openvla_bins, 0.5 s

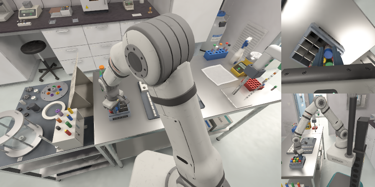R -137 91 725, 0 63 78, -50 67 -55, 21. Base. Head 13 51. Camera 700, 0 -63 -78

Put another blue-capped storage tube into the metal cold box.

128 130 131 128 129 127 84 128 128 128 128 128
